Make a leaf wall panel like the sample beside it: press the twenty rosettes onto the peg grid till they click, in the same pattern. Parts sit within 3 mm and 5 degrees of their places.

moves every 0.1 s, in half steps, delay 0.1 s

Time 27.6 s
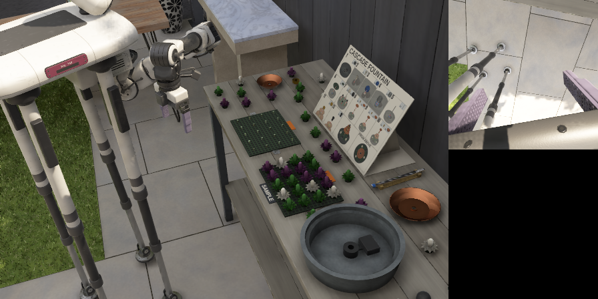C537 R442712573501600500563500422110e464681657

hold
B504497500
B513490500
B524481499
B535473499
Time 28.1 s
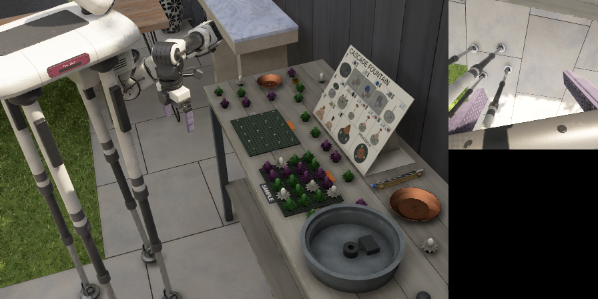C537 R448712573501600500563500422110e470681657

B543467499
B547464499
B546464499
B541468499
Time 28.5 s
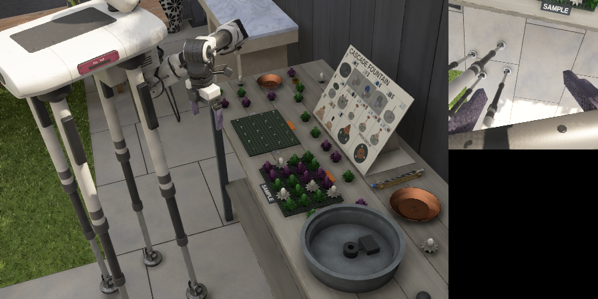C537 R472712574501600500563500422110e494681657

B532475500
B521484500
hold
hold
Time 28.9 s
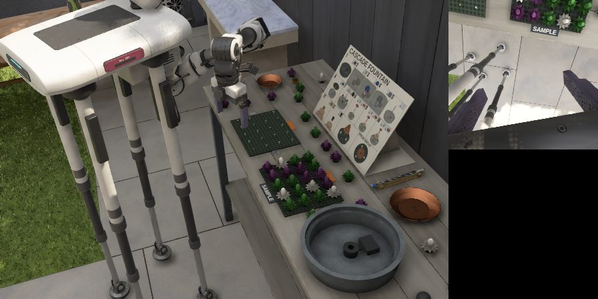C537 R485712574500600500563500422110e507681657

hold
hold
hold
hold
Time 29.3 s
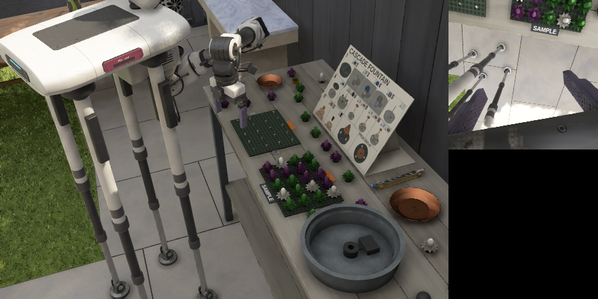C537 R484712574501600500563500422110e506681657

hold
R503504508500500500460
R510508521500500500460
R517514540500498500460
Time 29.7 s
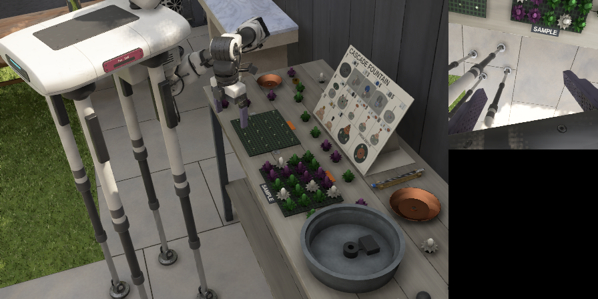C537 R485713576501600500563500422110e507682659

R525520556500496500500
R534526575500496500460
R541532588500496500460
R542536596500494500460
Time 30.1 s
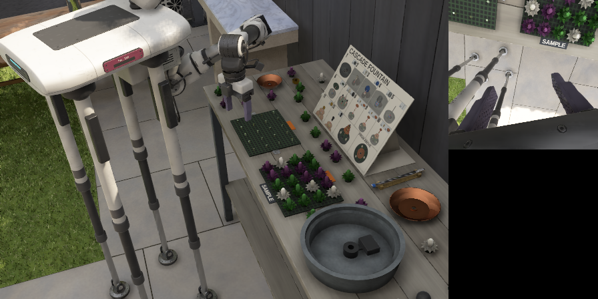C537 R492718590501600500565499424070e509687675

R542534596500494502468
R544534596502496500500e483526605
R544534596502496500500e469514608
R544536598502494500500e463516605
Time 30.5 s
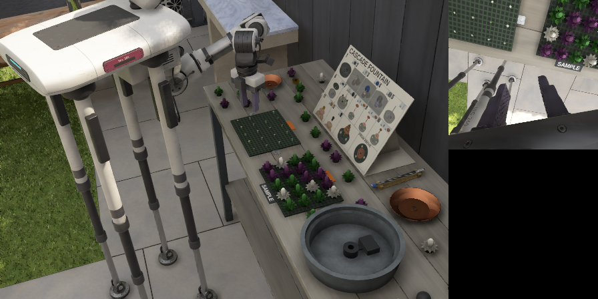C537 R501725611501600500568500426038e506693698

R544536598500494500500e451508604
R544536596500496500500e448512596
R542534596500496500500e440508591
R544534596500494500500e437506583
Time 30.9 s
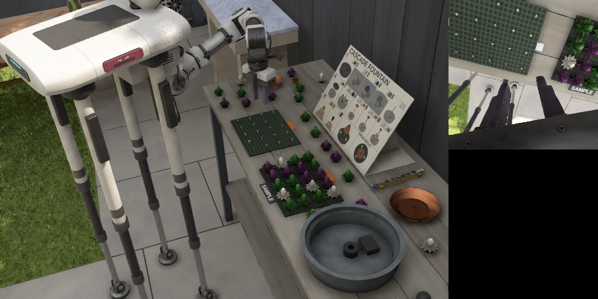C537 R510733631500600499570499429038e495696719

R544534598502494500500e442516573
R544536596502496500500e449528564
R544536596500496500500e439508557
R544534596500494500500e437504553
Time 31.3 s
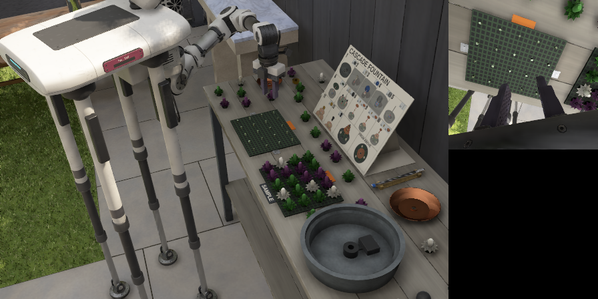C537 R520741652500600500573500432038e482699733

R544534598502494498500
R544536596500496498500
R544536596500496500500
R544534596500494500500
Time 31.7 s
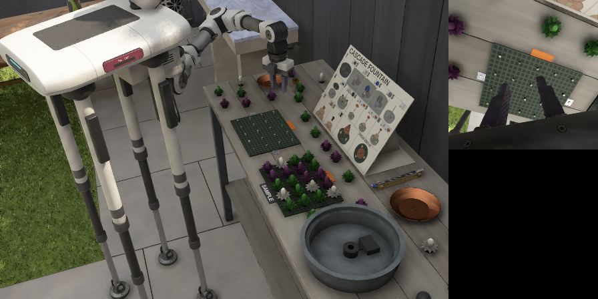C537 R529748673500600499575500434038e472705742

R544536596502494500500
R546536596502494498500
R546536596
R544534598500496500500
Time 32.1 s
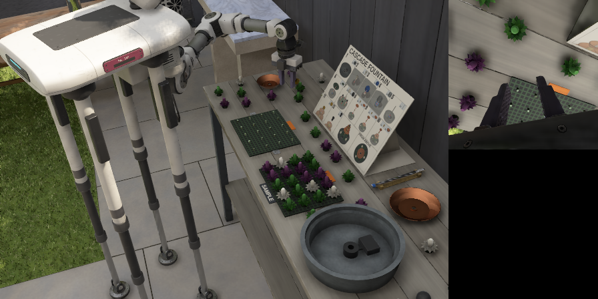C537 R539756693500600500578500437038e466711747

R544534598500494500500
R543534592500494498500
R539532584502496498500
R532526571502496500500
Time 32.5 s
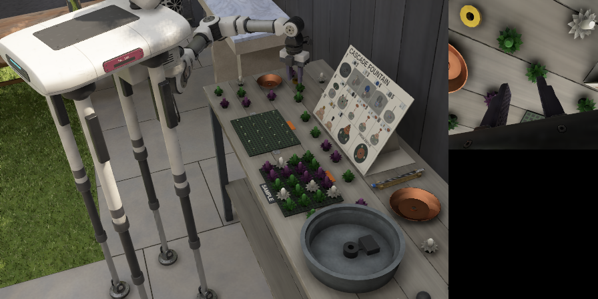C537 R547763713500600500580500440038e464715748

R526520554502496500500
R517514534
R508510519
R503506506
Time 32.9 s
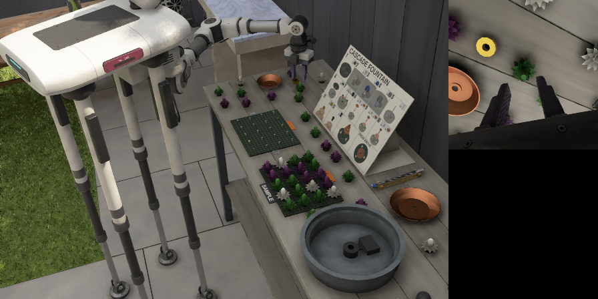C537 R551766721500600500581500441038e465717748

hold
hold
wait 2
R502506500500500500492
R504514498
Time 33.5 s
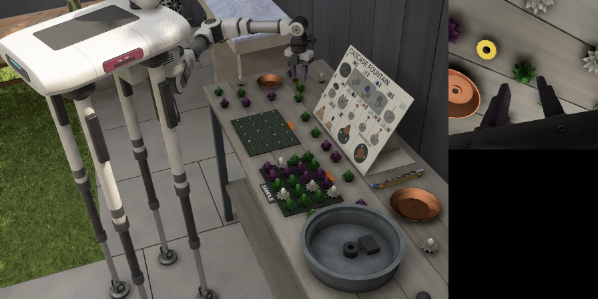C537 R551767721500600500581500441038e465717748

R504526498
R502532498
R500528500
R500518500
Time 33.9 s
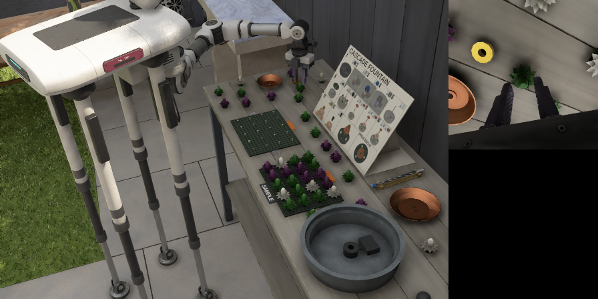C537 R552772721500600500581501441030e465720748

R500508500
hold
hold
R500500500500500500470
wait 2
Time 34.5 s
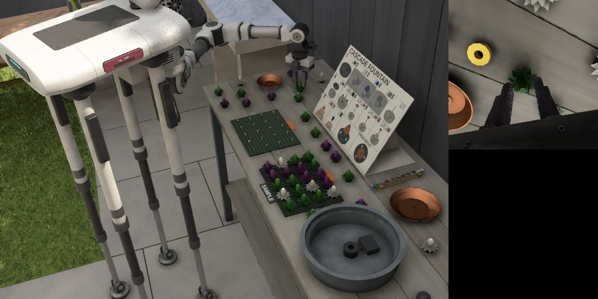C537 R552774721500600500581501441030e465720748

hold
hold
hold
hold
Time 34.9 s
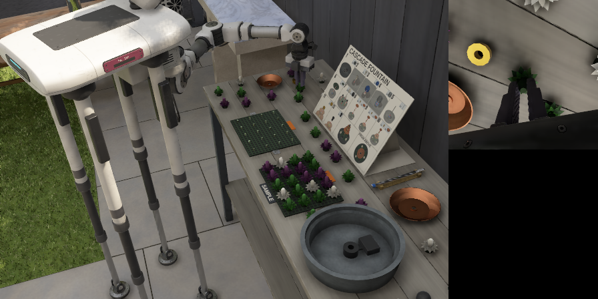C537 R552774721500600500581501441012e465720748

hold
R500496500
R500488500
R500470498500502500500
R498452498500504500500
R489440485500508500500
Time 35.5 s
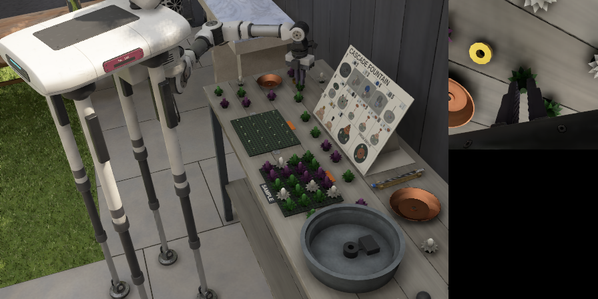C537 R552770721500600500580500441012e465717748

R473438466498510500500
R455450442500512500500
R444474427500512500500
R439492419500510500500
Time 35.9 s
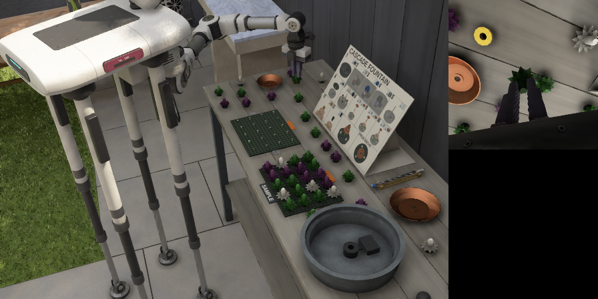C537 R545758712500600501576500435012e462712749

R435500416498510502500e490508505
R435500416498512502500e494506503
R435502414498512502500
R439506419500512502500
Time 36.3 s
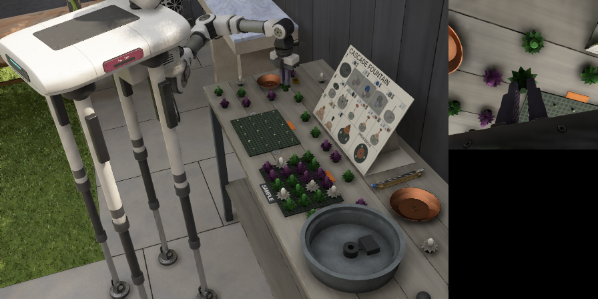C537 R532758695500600500570500429012e460712749

R446516427500510500500
R458528444498510500500
R477540468498508500500
R491540487
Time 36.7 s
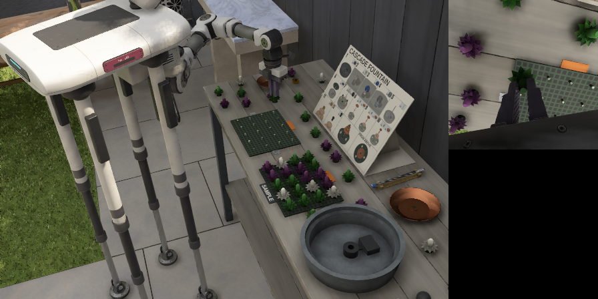C537 R521762681500600500565500424012e461714749

R496530496
R500516500
hold
hold
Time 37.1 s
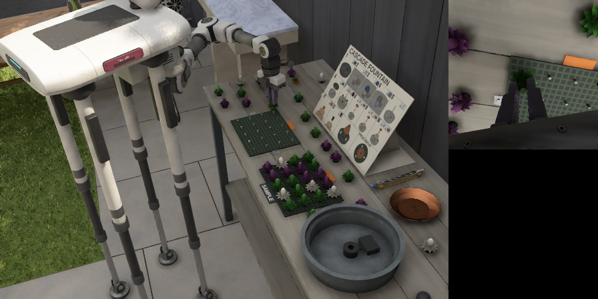C537 R521768680500600500564500423012e462716749

hold
R500506502
R500514502
R500520502
R500524500
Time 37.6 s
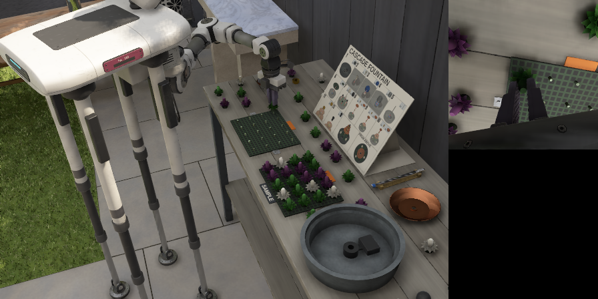C537 R521770680500600500564500423012e461717749

R500528500
R500526500
R500520500
R500520500500502502500
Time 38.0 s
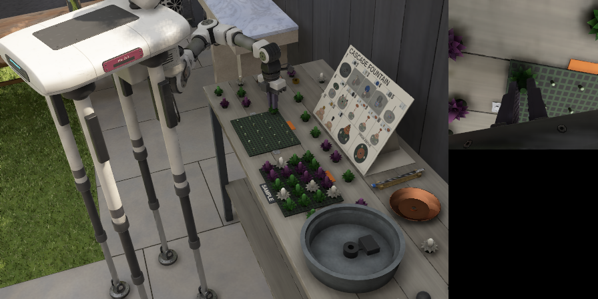C537 R521773680501600500564499423013e461719750

hold
hold
R500508500500500500518
R500502500
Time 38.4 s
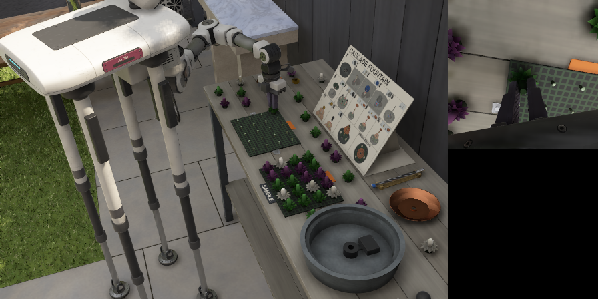C537 R521773680500600500563500423012e461719749

R500500500
hold
R500498500
R500496502
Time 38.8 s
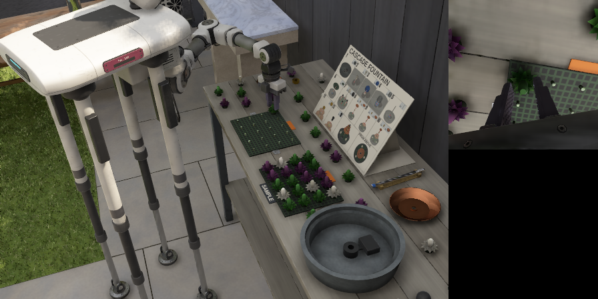C537 R521773680500600500563500423031e461719749

R500488502
R502482502
R511472507
R525466518500502500500
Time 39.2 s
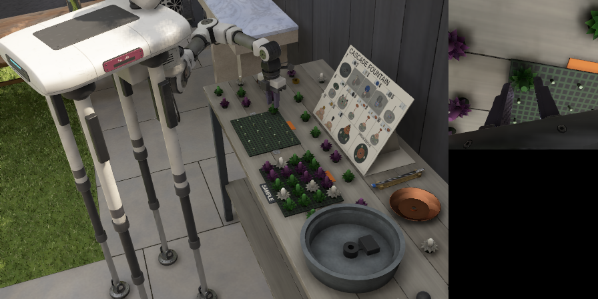C537 R522769681500600500563500423031e461717749

R547474536500504500500
R566488552500504500500
R577496559500504500500
R579500561500506500500
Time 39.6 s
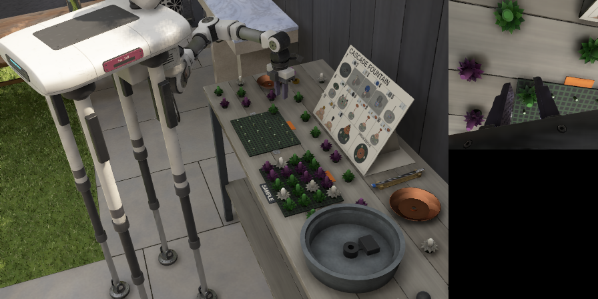C537 R534766691500600500561500421031e464715748

R574508556500506500500
R562520549502504500500
R544532532502504498500
R523538516e506524499
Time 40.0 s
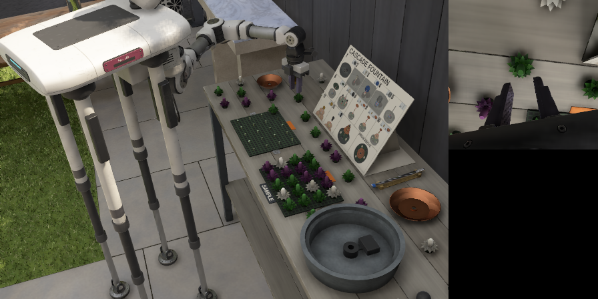C537 R547769701499600500558500419031e469717746

R507532507e502522500
R502522502e498516502
hold
hold
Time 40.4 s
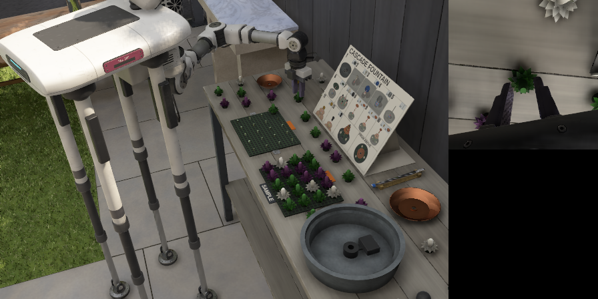C537 R548774702500600500558500419031e469721746

hold
R500500498500500500470
hold
hold
hold
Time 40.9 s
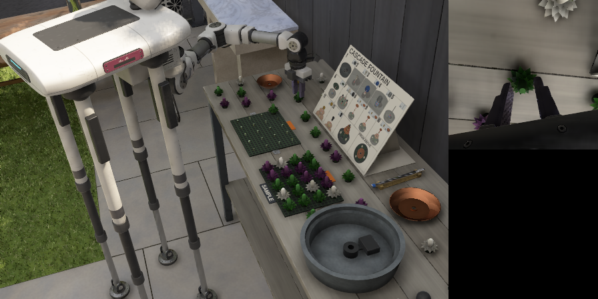C537 R548774701500600500558500419020e469721746

hold
hold
R500496500
R500488500
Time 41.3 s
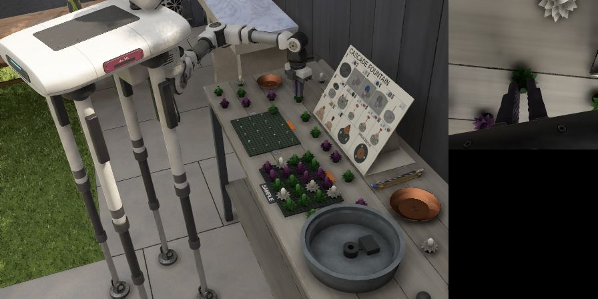C537 R548774701500600500558500419012e469720746

R500470500
R498452500
R489440485500498500500
R473438462500496500500
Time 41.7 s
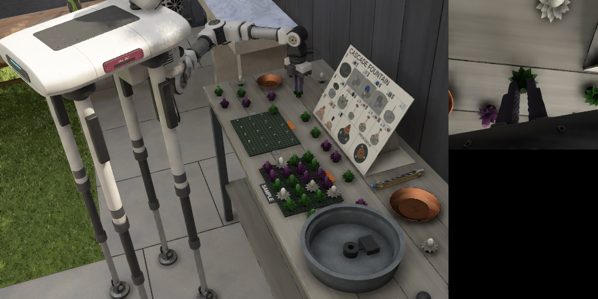C537 R547765700500600500558500419012e469716746

R457452440500496500500
R446474425500496502500
R439494417
R437500412498498502500
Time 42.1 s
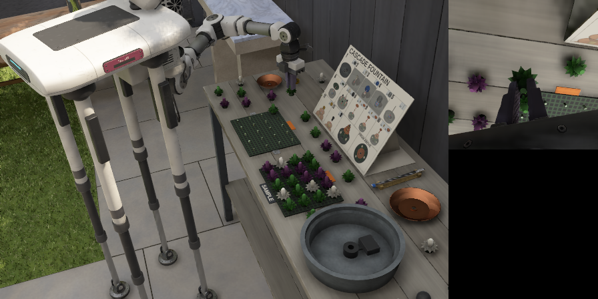C537 R537758685500600501560500420012e469711745

R441506417498496500500
R446516425
R461528443500496502500
R477540468
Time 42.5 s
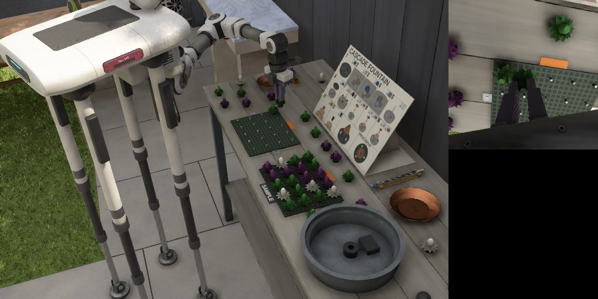C537 R526761670500600500563500422012e472711743

R491540487
R498530496
R500516498
hold
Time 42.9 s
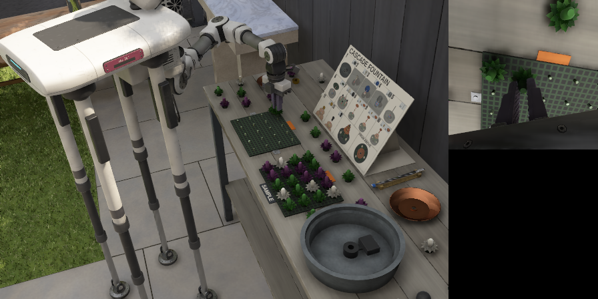C537 R524768668500600500563500422012e473714743

R500502502
hold
hold
R500506500
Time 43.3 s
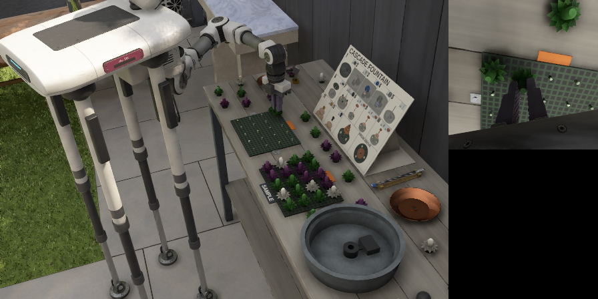C537 R524768668500600500563500422012e473714743

R500512502
R500518500
R500524500
R500526500
